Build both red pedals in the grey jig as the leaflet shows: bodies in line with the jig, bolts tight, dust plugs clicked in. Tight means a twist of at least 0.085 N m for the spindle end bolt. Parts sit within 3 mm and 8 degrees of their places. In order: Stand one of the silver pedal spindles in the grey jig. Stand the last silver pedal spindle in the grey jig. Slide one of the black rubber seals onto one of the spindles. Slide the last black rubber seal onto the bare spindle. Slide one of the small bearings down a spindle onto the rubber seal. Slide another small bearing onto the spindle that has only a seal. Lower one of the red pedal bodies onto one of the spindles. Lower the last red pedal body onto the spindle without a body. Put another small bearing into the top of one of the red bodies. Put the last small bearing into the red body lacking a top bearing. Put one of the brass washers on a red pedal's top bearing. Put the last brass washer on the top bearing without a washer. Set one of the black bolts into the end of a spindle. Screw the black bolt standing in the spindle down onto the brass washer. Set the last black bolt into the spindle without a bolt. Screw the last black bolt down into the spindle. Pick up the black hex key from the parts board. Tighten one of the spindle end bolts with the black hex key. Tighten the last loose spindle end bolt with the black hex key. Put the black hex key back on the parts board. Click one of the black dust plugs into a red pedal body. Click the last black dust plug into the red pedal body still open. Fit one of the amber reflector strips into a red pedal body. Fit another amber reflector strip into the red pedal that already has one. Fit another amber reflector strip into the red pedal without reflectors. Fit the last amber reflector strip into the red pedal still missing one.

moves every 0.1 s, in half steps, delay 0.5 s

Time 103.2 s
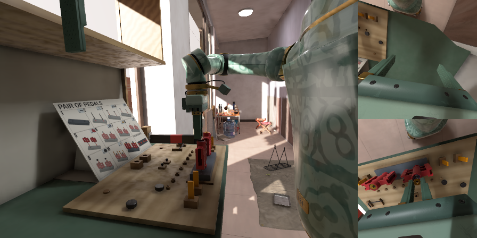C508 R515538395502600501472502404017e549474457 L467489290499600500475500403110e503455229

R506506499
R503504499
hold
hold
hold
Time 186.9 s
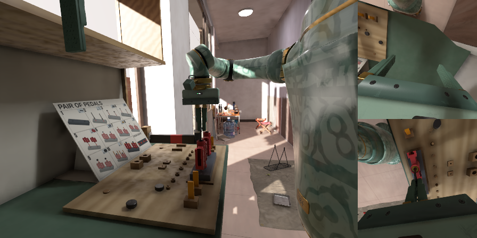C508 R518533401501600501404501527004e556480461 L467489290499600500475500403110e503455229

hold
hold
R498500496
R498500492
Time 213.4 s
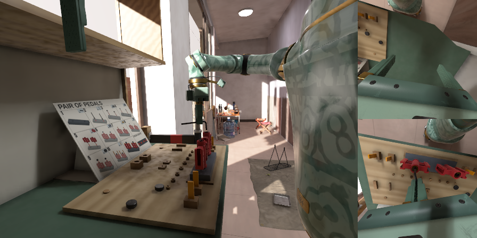C508 R519532425502600499512499401004e576474467 L467489290499600500475500403110e503455229

R523500493500394500500
R524498499500394500500
R524498503500394500500e523508505
R522500509500394500500e528504504
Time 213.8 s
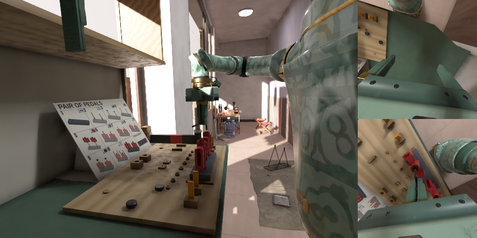C508 R522532420502600500579499439004e575476467 L467489290499600500476500403110e503455229

R520498513500394500500
R518498516500392500500
R516500519502392501500
R510500522502394501500
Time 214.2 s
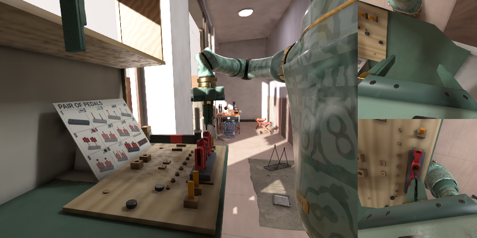C508 R527532419502600500597499525004e578479468 L467489290499600500475500403110e503455229

R504498524500394500500
R500498523500394500500
R498500522500394500500
R496500526500394500500
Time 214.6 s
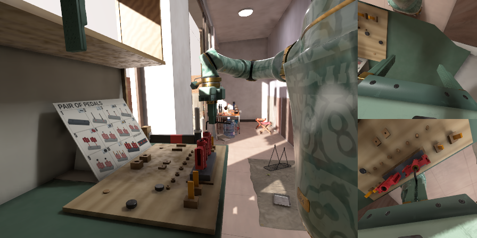C508 R531532422502600500549499587004e584481468 L467489290499600500476500403110e503454229

R496500533500394500500
R498500529501416503500
R500500514501460503500
R501498503500490500500
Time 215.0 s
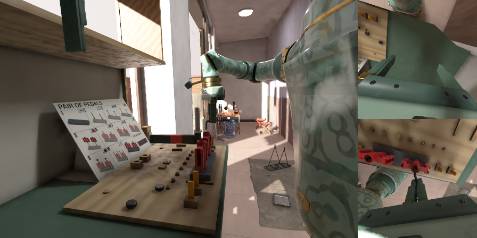C508 R532532427502600500472500596004e588483469 L467489290499600500475500403110e503454229

R501498498
hold
hold
R495502492
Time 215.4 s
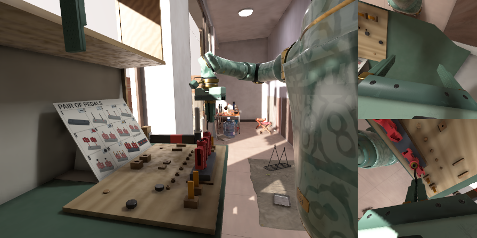C508 R531532433501600500418501558004e592484469 L467489290499600500475500403110e503454229

R491506485
R491510487
R498512496500498500500
hold
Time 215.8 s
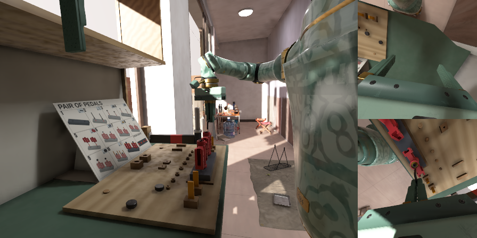C508 R531532433501600500418501557004e592484469 L467489290499600500476500403110e503454229

hold
hold
R507498493500544500500
R514498485500588500500
